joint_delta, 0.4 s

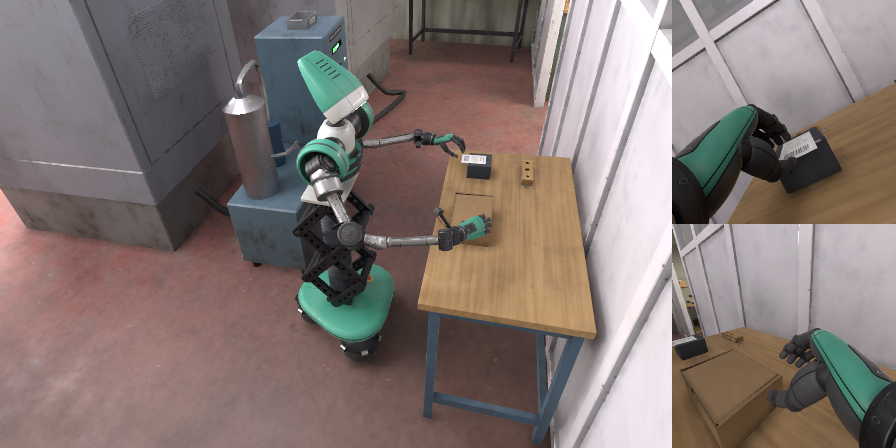R joints 44 42 -30 72 117 -52 -28, 607 -185 168, 2 78 -63, 85 32 42, 50, tips 15 15 125, 21 79 126, 4 79 125, -12 80 122, -28 82 109. L joints -15 30 27 102 104 -27 -61, 495 437 102, 74 -20 -65, -66 -1 -75, 26, tips 15 -27 124, 21 -68 126, 4 -68 126, -12 -68 122, -27 -70 109. Torso joints 300. Base. Camera 610 -1593 1302, -29 72 -63, 95 30 -9

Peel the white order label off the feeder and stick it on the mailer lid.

R500500500499500500500501t501500500i500500500m500499500r500500500l500500500 L564472463438502495438498t500500500i500502500m500502500r500501500l500501500 B500500500
